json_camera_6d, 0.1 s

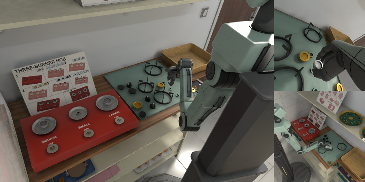R 245 -67 1375, -9 75 65, -1 -66 75, 30, tips 20 32 148, 31 81 150, 8 81 150, -13 49 73. Base. Camera 909, 9 -75 -65
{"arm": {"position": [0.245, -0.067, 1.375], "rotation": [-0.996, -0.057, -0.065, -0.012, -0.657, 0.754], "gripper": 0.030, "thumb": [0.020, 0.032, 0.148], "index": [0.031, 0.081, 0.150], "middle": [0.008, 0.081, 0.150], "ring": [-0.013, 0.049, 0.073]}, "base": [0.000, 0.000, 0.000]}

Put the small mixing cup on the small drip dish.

{"arm": {"position": [0.215, -0.080, 1.338], "rotation": [-0.996, -0.047, -0.077, -0.028, -0.657, 0.754], "gripper": 0.015, "thumb": [0.021, 0.049, 0.144], "index": [0.030, 0.073, 0.148], "middle": [0.008, 0.071, 0.147], "ring": [-0.013, 0.049, 0.071]}, "base": [0.000, 0.000, 0.000]}
